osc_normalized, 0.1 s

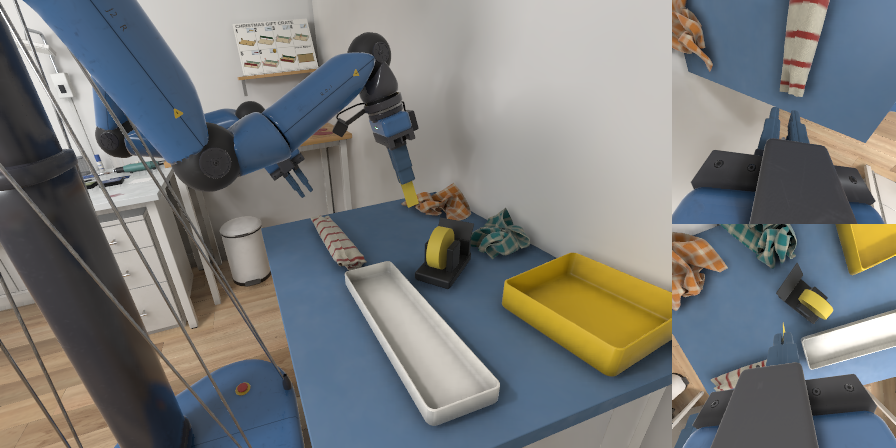R 545 -92 189, 25 -7 -96, -7 -100 6, 2. L 376 177 105, 45 2 -89, -89 -2 -45, 16. Base. Camera 275 -688 397, 18 89 -42, 97 -24 -10

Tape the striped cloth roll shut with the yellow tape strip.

[-0.031, 0.027, 0.003, -0.010, -0.030, 0.082, 0.99, 0.008, -0.003, 0.001, 0.000, 0.028, -0.001, 0.67, 0.000, 0.000, 0.000]
